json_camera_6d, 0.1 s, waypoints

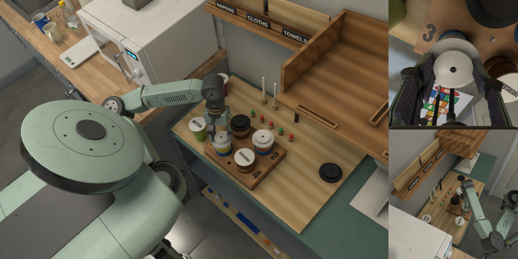R 102 25 1187, 17 65 74, 93 14 -34, 53. Base. Camera 1128, -21 -57 -79
{"arm": {"position": [0.102, 0.025, 1.187], "rotation": [0.327, -0.743, 0.584, 0.930, 0.143, -0.339], "gripper": 0.053}, "base": [0.000, 0.000, 0.000]}

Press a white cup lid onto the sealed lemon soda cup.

{"arm": {"position": [0.102, 0.028, 1.188], "rotation": [0.352, -0.788, 0.505, 0.914, 0.175, -0.366], "gripper": 0.043}, "base": [-0.001, 0.000, 0.000]}
